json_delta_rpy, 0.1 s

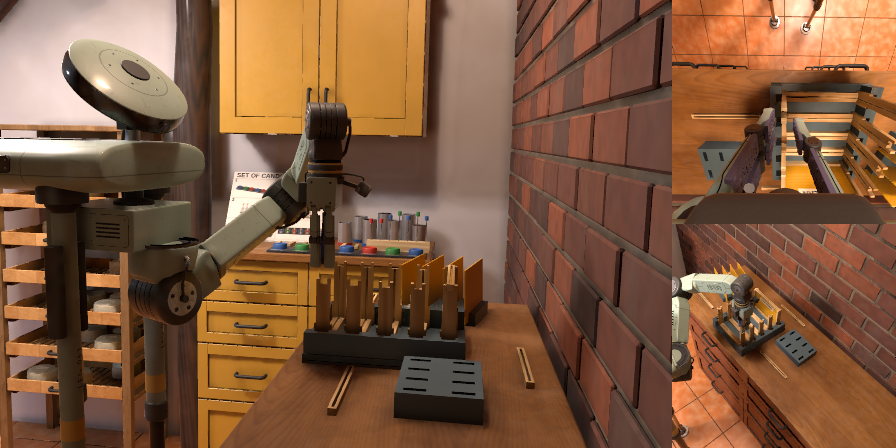R 551 25 195, 0 0 -100, -18 98 0, 24. Base. Camera 1000 -1175 411, -33 93 -12, 94 34 2

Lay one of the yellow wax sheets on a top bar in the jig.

{"base": {"forward": 0.5, "left": 1.1, "turn_left": 0.2}}
